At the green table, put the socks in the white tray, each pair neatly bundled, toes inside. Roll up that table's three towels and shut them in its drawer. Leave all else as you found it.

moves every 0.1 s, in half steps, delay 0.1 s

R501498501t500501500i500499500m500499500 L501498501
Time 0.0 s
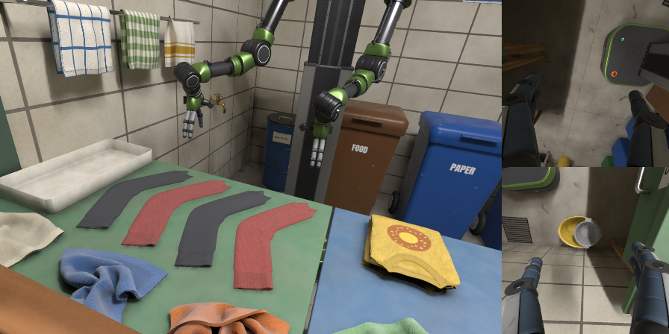C525 R449595534500600500478500402126t500425646i512574647m488574647e507518574 L573605510500600500522500598126t500575645i512426647m488426647e625522553

R503498500t500509500i500491500m500491500
R504498499500498500500t500512500i500488500m500488500 L501498499499502501500
R508496494499496501500t500511500i500489500m500489500 L501496493497504506500
R514494489497492500500t500510499i500490499m500490499 L501494487496506510500
R524494481496486499500t500511500i500489500m500489500 L501492479493510513500
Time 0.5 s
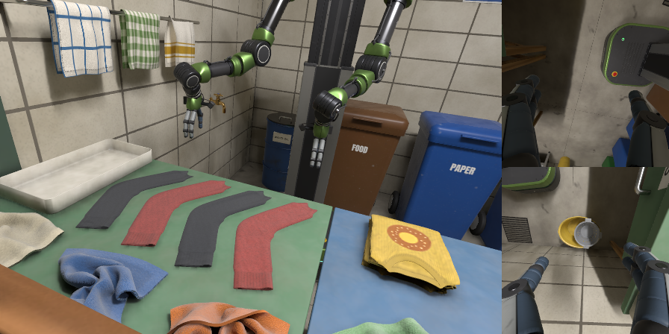C525 R449595534500600500479500402106t500437646i512561647m488561647e508518574 L573605509499600499523501597126t500575645i512426647m488426647e625522554

R534492471496478499500t500511500i500489500m500489500 L500488469490514518500
R542490463493472499500t500512500i500488500m500488500 L501482459486518523500
R552488456493468499500t500511500i500489500m500489500 L502478452485524527500
R558486453491464497500t500511500i500489500m500489500 L504472448482528530500
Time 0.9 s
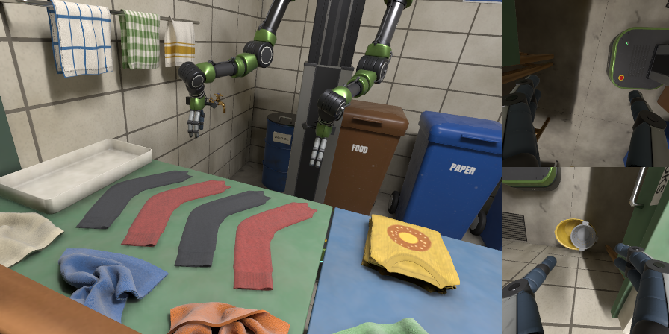C525 R454594529501600497491497400079t500451646i512547647m488547647e512519574 L573603503488599494530509595126t500575645i512426647m488426647e628523554

R563486453491462497500t500504500i500497500m500497500 L505468446479530530500
R565484454491460497500t500516498i500488499m500488499 L508466446478530528500
R568484457493460499500t500503500i500498500m500498500 L511464449478532526500
R570482460493458499500t500515497i500487498m500487498 L514462452476532524500
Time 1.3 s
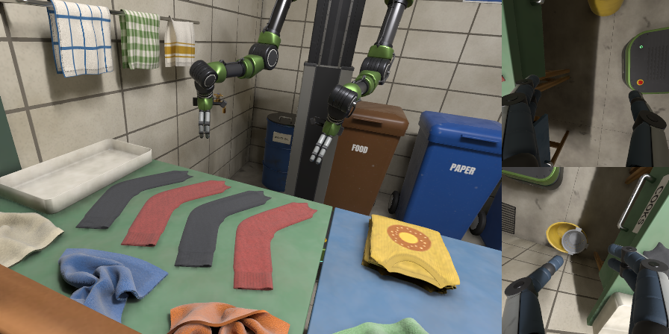C525 R464592521504600493512493401056t500464645i512537647m488537647e518522575 L573598494471595487543525587126t500575645i512426647m488426647e631524556

R570482463493458499500t500496500i500502500m500502500 L517458455476534521500
R572480467493458499500i500502500m500502500 L522458457475534520500
R572480470493460499500 L525456460473534519500
R572480473494460497500 L528456463475534517500
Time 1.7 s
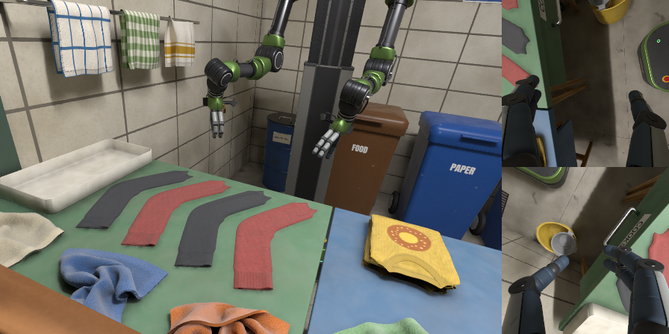C525 R475589514506599491535489407056t500463645i512536646m488536646e524524577 L575592487456588482554542573126t500575645i512426647m488426647e635525558

R572478475494460497500 L531456466475536514500
R573478480494458497500 L534456469475536512500
R573478482496458499500 L537456471475536509500
R573478485496458499500 L541456476473536507500
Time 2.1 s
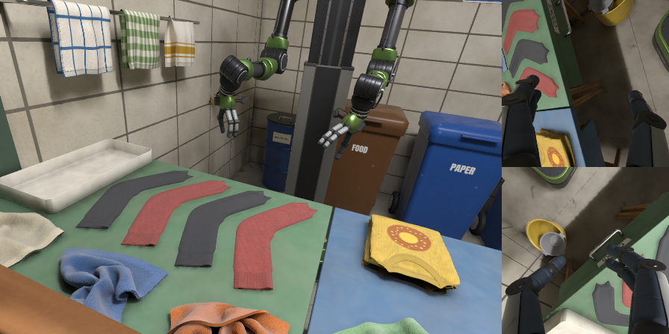C525 R487586510509599490555486417058t500462645i512537646m488537646e529525580 L579585481445581480563556554126t500575645i512426647m488426647e638526560

R572476487496458499500 L542456480473536504500
R572476492496460499500 L547456481473536502500
R572476495497460500500 L547456484473536499500
R572476498497460500500 L551456488475536497500
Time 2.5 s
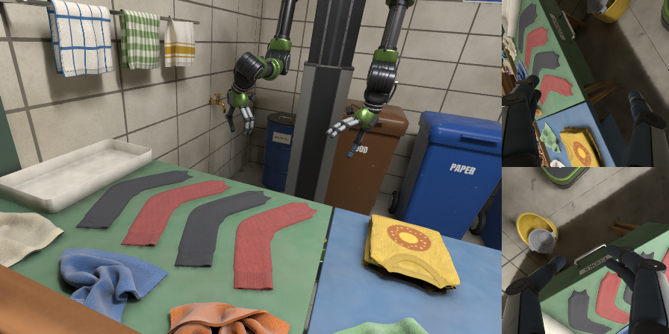C525 R498582508512599490572484433058t500462645i512537646m488537646e533526584 L586577477439577480570564532126t500575645i512426647m488426647e641527563

R569474501497458500500 L555456490473536496500
R568474502497458500500 L556458491474536495500
R567474507497458500500 L561460495476536490500
R567472509499460501500 L562460497476536487500
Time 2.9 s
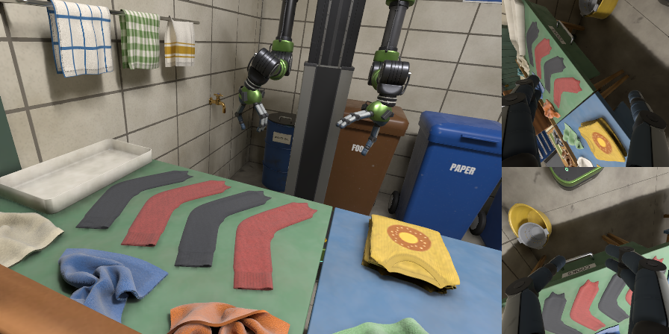C525 R510578508514599492586484451058t500462645i512537646m488537646e537527588 L595571475437576482576565508126t500575645i512426647m488426647e643528566

R565472511499460501500 L565462499477536486500
R564470512499460501500 L568462502477534483500
R562472516499458501500 L569464504477534483500
R561470518499458501500 L571462505477534480500
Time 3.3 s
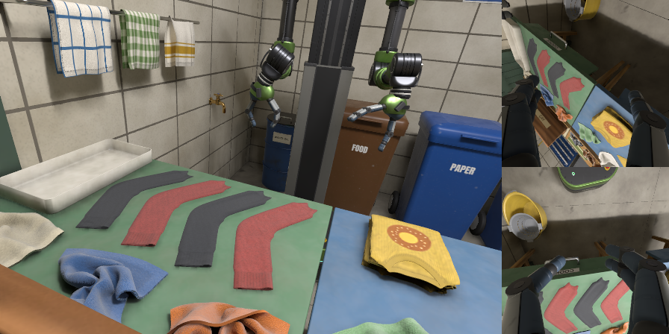C525 R520574509514599494595485472058t500462645i512537646m488537646e539528593 L605565474440578485580558484126t500575645i512426647m488426647e645528569

R558470521499458504500 L574464508480534478500
R557470522499460504500 L576464511481532476500
R554470525499460504500 L579464514481530473500
R553468526499460504500 L581464515483530472500
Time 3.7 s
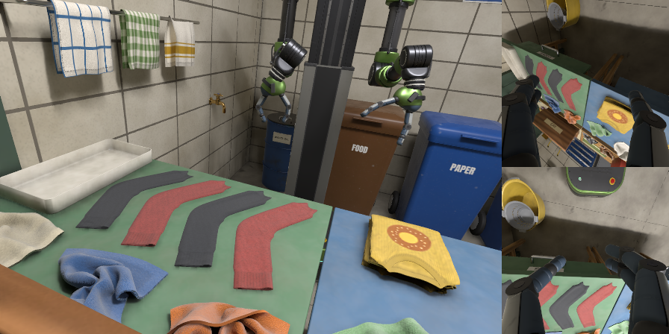C525 R529569512513599497599487495058t500462645i512537646m488537646e540529599 L617559475447583486581546463126t500575645i512426647m488426647e647528572

R551468528499460504500 L582464516484530470500
R548466531499460504500 L585462519487530468500
R546466531499460504500 L586462521488528466500
R544466532499460504500 L589460523490526465500
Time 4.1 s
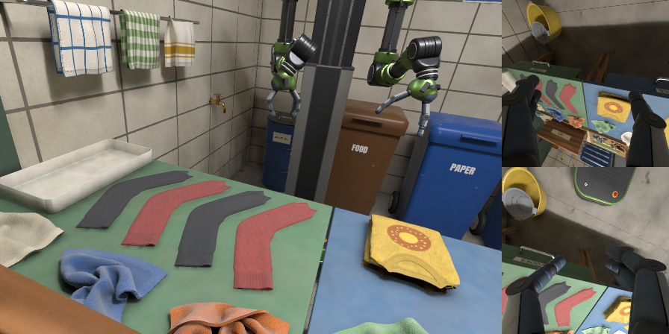C525 R538564517511599499598490517058t500462645i512537646m488537646e540529604 L631553478459590487579528446126t500575645i512426647m488426647e647529576

R543466534500460506500 L591460525491526463500
R538466535499462507500 L592456526491526460500
R537464536499462507500 L592456529493524459500
R534464536499462507500 L592454532494522460500
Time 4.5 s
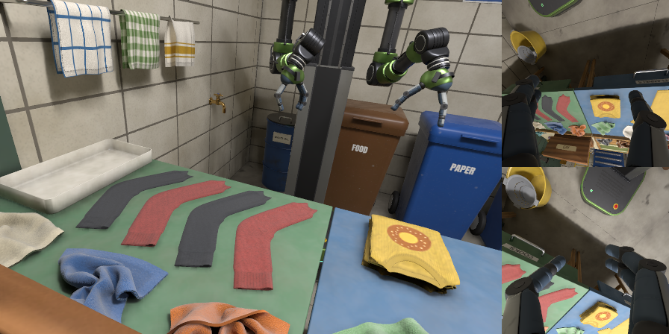C525 R544559522507600500592493538058t500462645i512537646m488537646e538528609 L646547481476596487574509433126t500575645i512426647m488426647e648529579

R531464537499462507500 L592452535497520460500
R529466534499464507500 L585452536498518462500
R523468531499468507500 L578456535500516463500
R519474527499474504500 L565462531500512469500
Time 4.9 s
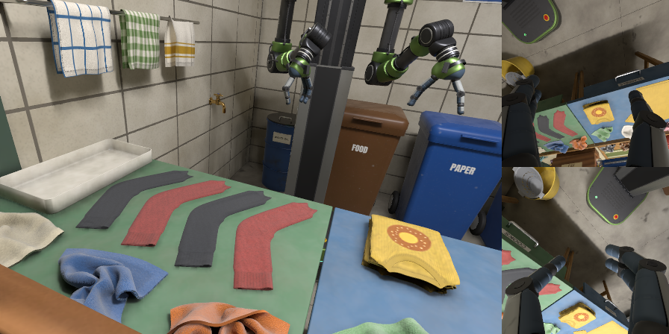C525 R549553527503600501582497557058t500462645i512537646m488537646e536528613 L661540487496599486566492425126t500575645i512426647m488426647e647529583

R514478523499478504500 L551468525500510475500
R509484517 L537476519501506482500
R506490511499490501500 L523484514501504487500
R503494506 L511492508
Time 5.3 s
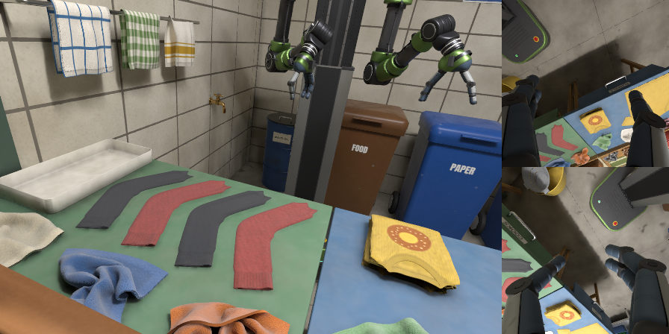C525 R552550530500600500575500566058t500462645i512537646m488537646e535528615 L670535490509599486560484422126t500575645i512426647m488426647e647529584

hold
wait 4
R499498504 L500498503
R500498506 L500498506
hold
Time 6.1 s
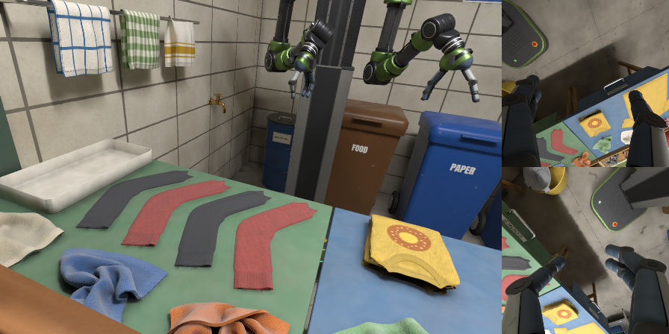C525 R552549531500600500574500567058t500462645i512537646m488537646e535528616 L671534491510599487560483421126t500575645i512426647m488426647e647528585

hold
L500498503
hold
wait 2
B505498499
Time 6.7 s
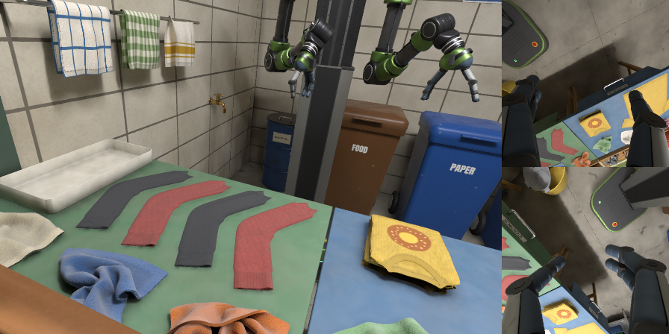C525 R552549531500600500574500567058t500462645i512537646m488537646e535528616 L671534491510599487560483421126t500575645i512426647m488426647e647528585

B513495497
B522492495
B530489493
B538486491
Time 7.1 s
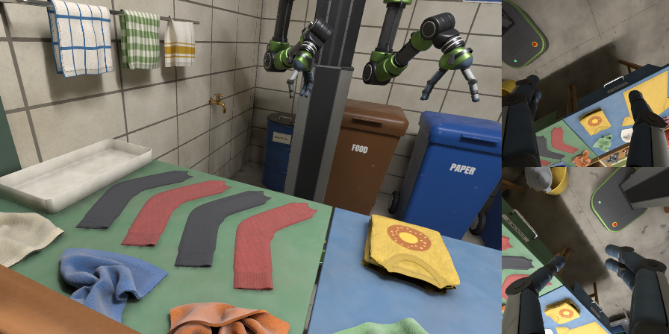C525 R548549527500600499575501566058t500462645i512537646m488537646e530528610 L667534486510599486559483421126t500575645i512426647m488426647e642528577

B545483489
B551480487
B555479486
B558478486
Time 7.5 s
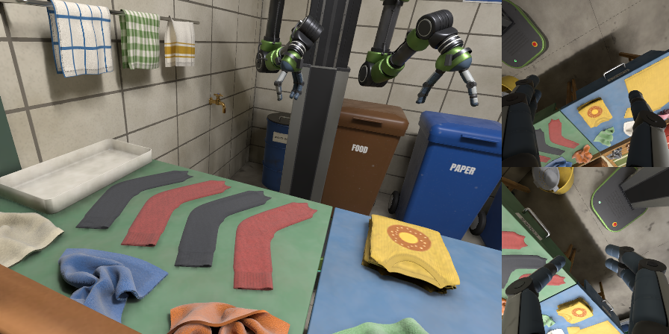C525 R533549510500600500577500564058t500462645i512537646m488537646e517528593 L650534465510599486556483419126t500575645i512426647m488426647e628528557

B560477486
B562476485
B562476485
B560477485
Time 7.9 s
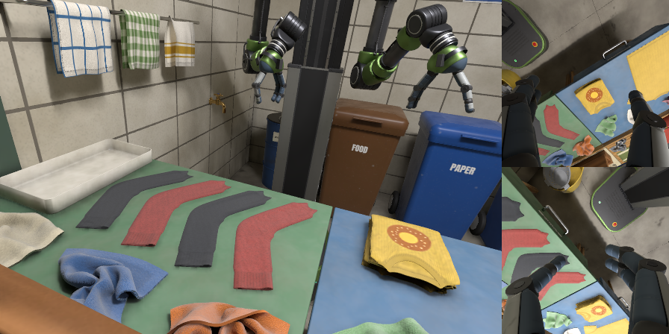C525 R513549490500600500580500560058t500462645i512537646m488537646e501528574 L628534440509599486552483417126t500575645i512426647m488426647e610528532

B557478486
B553480487
B548482488
B541484490
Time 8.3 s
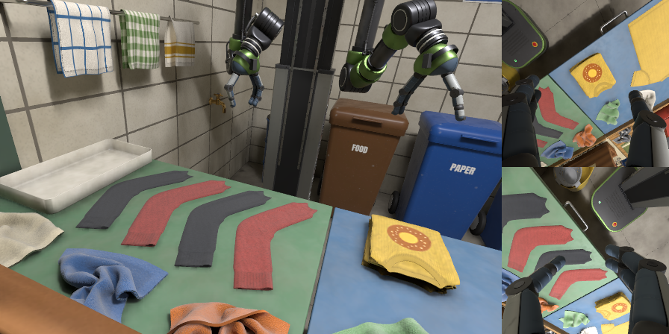C525 R493549472500600500582500557058t500462645i512537646m488537646e485528557 L606534417509599486549483414126t500575645i512426647m488426647e593528512

B535487492
B527490493
B519493495
B510496498
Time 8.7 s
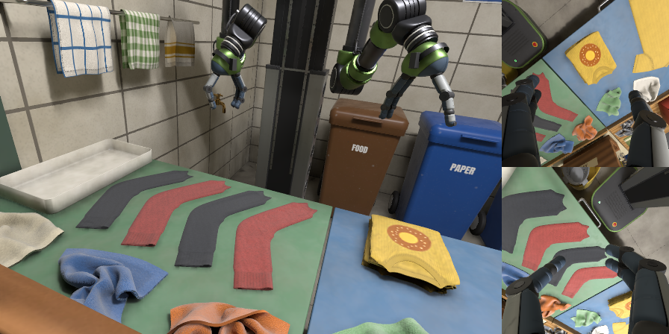C525 R482549462500600500584500555058t500461645i512537646m488537646e477528549 L593534405508599485547483413126t500575645i512426647m488426647e583528501

hold
hold
hold
R500500500
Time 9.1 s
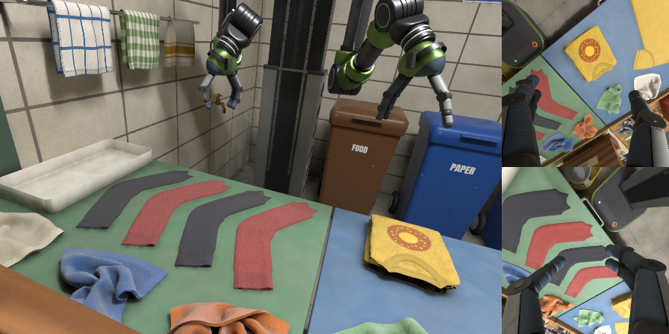C525 R481549462500600500584500555058t500461645i512537646m488537646e477528549 L592534404508599485547483413126t500575645i512426647m488426647e583528500

hold
hold
hold
hold
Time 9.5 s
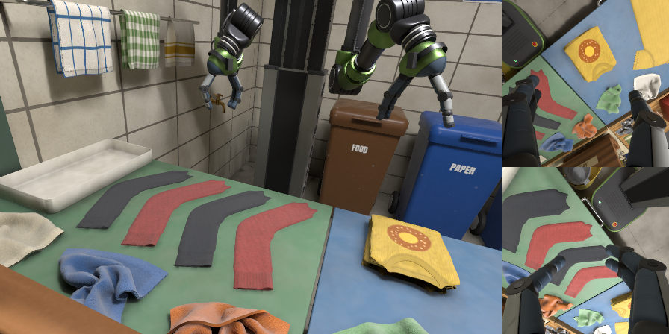C525 R481549461500600500584500555058t500461645i512537646m488537646e477528548 L592534404508599485547483413126t500575645i512426647m488426647e583528500

hold
E502500
E519497
E548493
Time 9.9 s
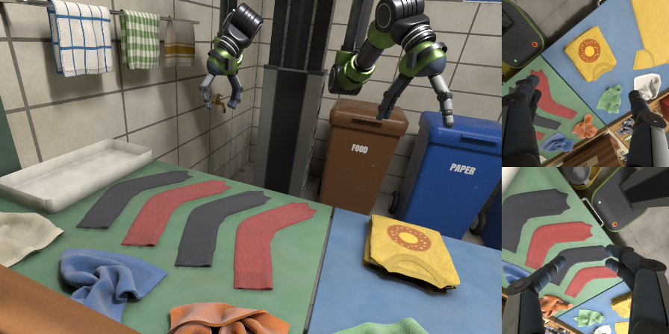C525 R481549462500600500584500555058t500461645i512537646m488537646e477528548 L592534404508599485547483413126t500575645i512426647m488426647e583528500

E578489
E594487
E587487
E560491
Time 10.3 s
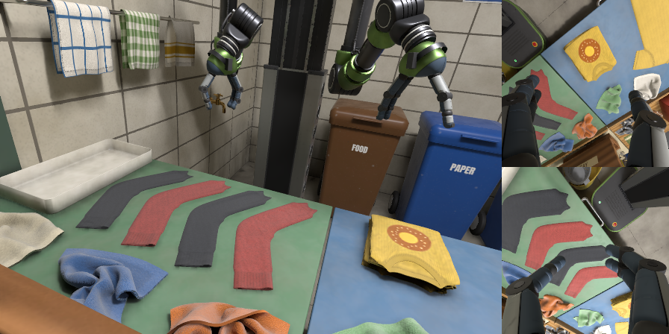C525 R481549461500600500584500555058t500461645i512537646m488537646e477528548 L592534404508599485547483413126t500575645i512426647m488426647e583528500

hold
hold
hold
hold
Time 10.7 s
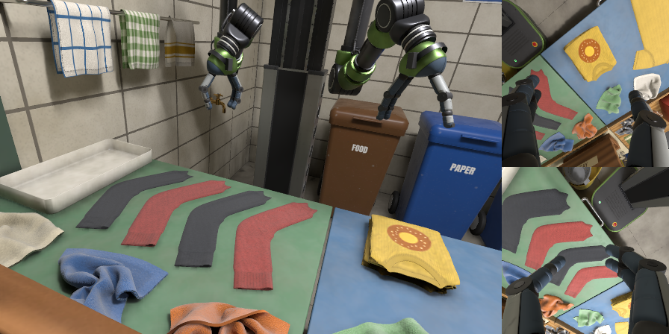C525 R481549462500600500584500555058t500462645i512537646m488537646e477528548 L592534404508599485547483413126t500575645i512426647m488426647e583528500

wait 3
R501506502e500506500 L501504502e500506500
R501518502e500518500 L501516502e500518500
R499534503e500534500 L499534503e500534500
R499550503e499546503 L499550503e499546503
